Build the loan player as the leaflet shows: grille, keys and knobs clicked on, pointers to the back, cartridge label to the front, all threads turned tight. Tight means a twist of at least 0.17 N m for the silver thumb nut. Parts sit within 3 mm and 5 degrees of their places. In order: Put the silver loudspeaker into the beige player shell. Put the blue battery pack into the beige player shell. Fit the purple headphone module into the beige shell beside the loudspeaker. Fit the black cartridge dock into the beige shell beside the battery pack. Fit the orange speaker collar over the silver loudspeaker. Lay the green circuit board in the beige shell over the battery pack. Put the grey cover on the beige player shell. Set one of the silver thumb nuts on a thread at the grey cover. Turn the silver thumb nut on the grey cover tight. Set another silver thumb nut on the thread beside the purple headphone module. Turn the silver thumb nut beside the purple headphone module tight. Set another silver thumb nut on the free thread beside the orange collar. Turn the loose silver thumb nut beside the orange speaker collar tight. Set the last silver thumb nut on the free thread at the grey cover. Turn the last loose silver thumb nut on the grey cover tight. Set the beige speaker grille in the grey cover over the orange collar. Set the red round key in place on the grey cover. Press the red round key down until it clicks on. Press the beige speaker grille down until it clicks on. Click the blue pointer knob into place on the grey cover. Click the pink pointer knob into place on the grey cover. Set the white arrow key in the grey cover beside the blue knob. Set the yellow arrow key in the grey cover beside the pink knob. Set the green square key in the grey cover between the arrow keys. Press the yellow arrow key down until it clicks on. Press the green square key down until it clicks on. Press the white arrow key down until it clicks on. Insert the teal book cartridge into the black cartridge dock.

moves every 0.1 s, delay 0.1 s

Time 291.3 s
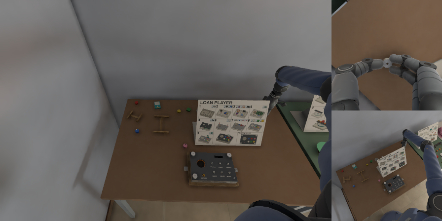C548 R674724442500600501440501420012t500481658i515515661m485516661e644585346

R499477493500491500500
R499465488500485500500
R498458478500480500500
R497456467500477501500m500495497
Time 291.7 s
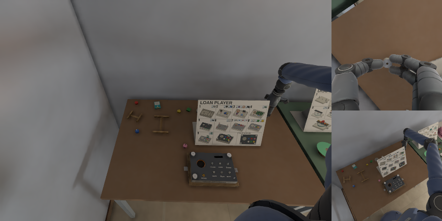C548 R674715440501600501451501413012t500481658i515515660m485516661e651577342

R495458457499475501500t500504498i500495497
R492462451499473501500m500494496
R489468446499472501500
R486473442499472501500
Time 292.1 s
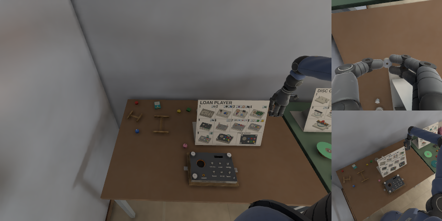C548 R673698425501600502485502401012t500481658i515515660m485516660e669563323

R482478440499472501500
R479482441499472501500
R476485441498472501500
R473487442498472501500
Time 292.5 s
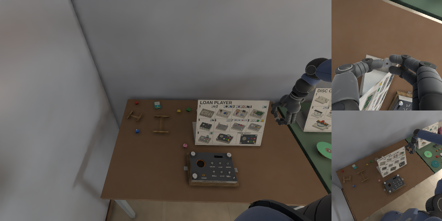C548 R666688401501600502526502403012t500481658i515515660m485516660e682557299

R469490443499472501500
R466493444499472501500
R464495445499472501500
R461497447499472501500e506501471
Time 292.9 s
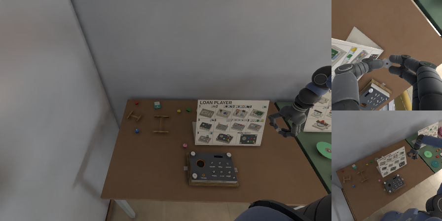C548 R656684381501600502558501419012t500481658i515515660m485516660e689556281

R459499450499472501500e504502476
R456500453499472501500e503502483
R453502455499472501500e502500490
R452506457499472501500e501501496
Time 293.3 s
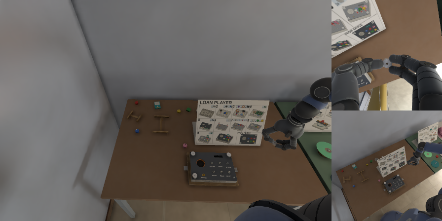C547 R637684357501600502588501453012t500481658i515515660m485516660e691557270

R450508460499472501500
R449510463499472501500
R448514466499472500500
R447518469500472500500
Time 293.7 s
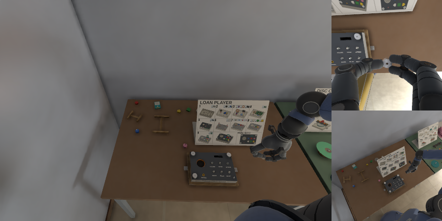C547 R619687342500600502599500488012t500481658i515515660m485516660e691557274

R448523474500473501500
R452529478500473501500
R461533484500476501500e481512547
R474533489500480500500e485512537
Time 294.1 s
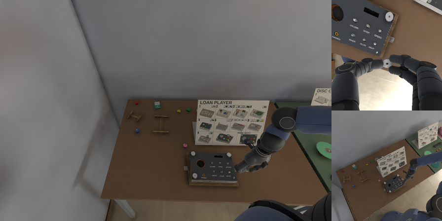C548 R595698330500600502594499533012t500481658i515515660m485516660e685561293

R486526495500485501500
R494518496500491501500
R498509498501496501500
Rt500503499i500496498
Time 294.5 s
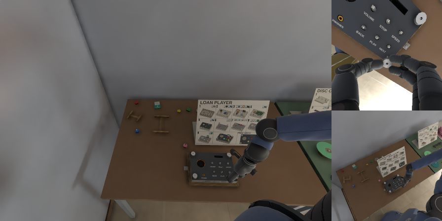C548 R588709326500600501584499554012t500481658i515515660m485516660e679565306

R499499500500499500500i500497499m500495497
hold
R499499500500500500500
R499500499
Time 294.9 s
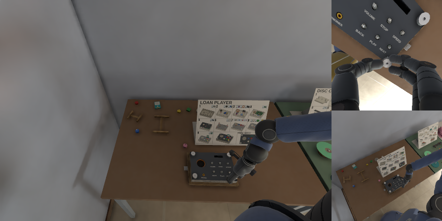C548 R588711327500600502583499555012t500481658i515515660m485516660e679566307

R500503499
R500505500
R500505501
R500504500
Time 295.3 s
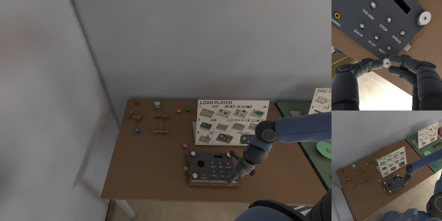C548 R588712327500600502584499555012t500481659i515515660m485516660e679566307

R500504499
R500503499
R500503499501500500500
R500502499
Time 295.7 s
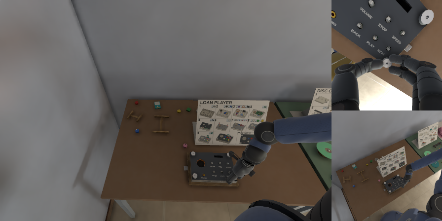C548 R588715327500600501584500555012t500481659i515514660m485515660e678567308

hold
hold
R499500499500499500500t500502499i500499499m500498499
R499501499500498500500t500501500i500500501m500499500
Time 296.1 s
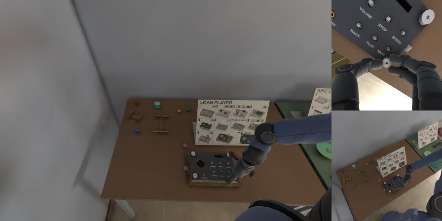C548 R588715327500600502583499555012t500480659i515514660m485515659e679567308

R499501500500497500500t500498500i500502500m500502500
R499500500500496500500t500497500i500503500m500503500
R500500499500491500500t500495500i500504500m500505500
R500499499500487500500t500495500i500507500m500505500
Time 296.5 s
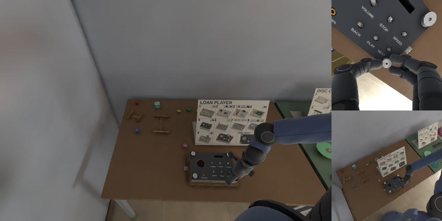C548 R588715328499600502580499560016t500478658i515516660m485517659e678567308

R499498499500491500500m500504501
Rt500501500m500503501
R499499499500499500500
R499499499
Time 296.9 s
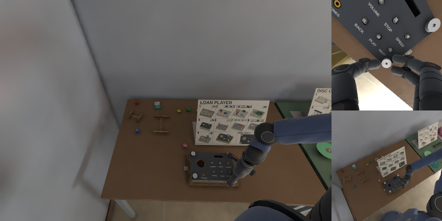C548 R588715327499600502573499568024t500475658i515522660m485522660e678567308

hold
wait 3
R500499501
hold
hold
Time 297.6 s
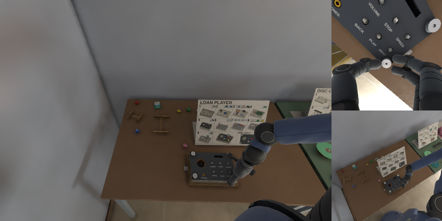C548 R588716328499600502573499568024t500476658i515523660m485522660e678567308

Rt500501500i500498500m500498500
R500499499500501500500i500495500m500495500
Ri500495500
R499499499500503500500i500495500m500495500
R499499499500508500500i500495500m500495500
